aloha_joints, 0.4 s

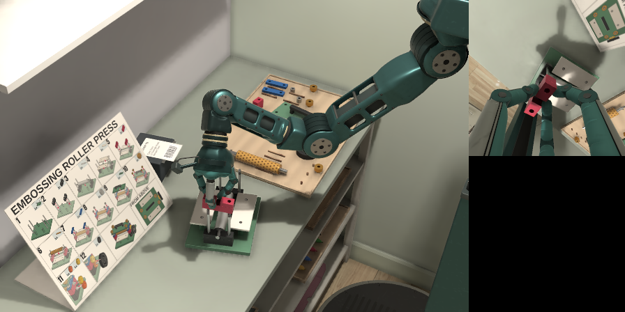R joints -33 41 81 41 -106 121, 468 335 171, 0 0 -100, 33 -94 0, 22, tips 0 -24 153, 16 9 150, -13 8 150. Torso joints 697. Base. Camera -133 1345 1303, 36 -67 -65, -88 -48 1
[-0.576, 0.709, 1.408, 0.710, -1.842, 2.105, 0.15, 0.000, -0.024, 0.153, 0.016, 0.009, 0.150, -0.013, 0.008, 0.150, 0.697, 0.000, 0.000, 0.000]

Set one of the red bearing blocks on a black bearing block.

[-0.560, 0.757, 1.271, 0.746, -1.850, 2.071, 0.05, 0.000, -0.013, 0.148, 0.012, 0.002, 0.147, -0.014, 0.005, 0.150, 0.697, 0.000, 0.000, 0.000]
